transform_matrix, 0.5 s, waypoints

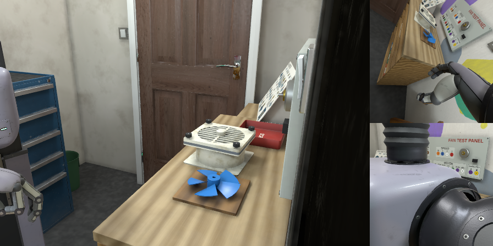R 537 -96 163, 1 2 -100, 35 94 2, 50, tips 13 8 104, 20 70 105, 5 70 105, -8 33 56. Base. Camera 1007 -192 463, -64 70 -33, 74 67 0
matrix: -0.938 0.346 0.015 0.537 0.347 0.938 0.021 -0.096 -0.006 0.025 -1.000 0.163; gripper: 0.050; thumb: 0.013 0.008 0.104; index: 0.020 0.070 0.105; middle: 0.005 0.070 0.105; ring: -0.008 0.033 0.056
base: 0.000 0.000 0.000

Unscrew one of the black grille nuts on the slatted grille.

matrix: -0.939 0.345 0.002 0.535 0.345 0.939 0.006 -0.098 0.000 0.006 -1.000 0.161; index: 0.020 0.071 0.105; middle: 0.005 0.071 0.105; ring: -0.008 0.033 0.055
